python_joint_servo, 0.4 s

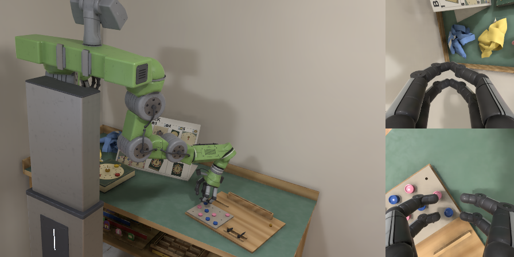R joints 26 -12 75 17 51 -125 -27, 405 -324 844, -25 25 -94, 71 71 0, 34, tips 18 -25 130, 18 25 131, -18 25 131, -18 -25 131. L joints 36 -10 95 48 67 -133 13, 530 425 1190, 52 1 -85, -84 17 -51, 0, tips 19 4 146, 18 -5 145, -18 -5 146, -18 4 146. Torso joints 783. Base. Camera -1028 -926 1816, 84 40 -37, 46 -88 9
right.servo_j([0.456, -0.202, 1.317, 0.303, 0.890, -2.188, -0.472])
right.gripper.move(0.034)
right.move_thumb(0.018, -0.025, 0.130)
right.move_index(0.018, 0.025, 0.131)
right.move_middle(-0.018, 0.025, 0.131)
right.move_ring(-0.018, -0.025, 0.131)
left.servo_j([0.620, -0.178, 1.655, 0.843, 1.176, -2.329, 0.233])
left.gripper.move(0.000)
left.move_thumb(0.019, 0.004, 0.146)
left.move_index(0.018, -0.005, 0.145)
left.move_middle(-0.018, -0.005, 0.146)
left.move_ring(-0.018, 0.004, 0.146)
torso.move(0.783)
base.move(0.000, 0.000, 0.000)

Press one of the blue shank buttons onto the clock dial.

right.servo_j([0.463, -0.192, 1.283, 0.316, 0.862, -2.160, -0.499])
right.move_ring(-0.018, -0.025, 0.130)
left.servo_j([0.620, -0.179, 1.655, 0.844, 1.175, -2.329, 0.234])
left.move_thumb(0.019, -0.026, 0.126)
left.move_index(0.018, 0.034, 0.116)
left.move_middle(-0.018, 0.034, 0.116)
left.move_ring(-0.018, -0.035, 0.116)
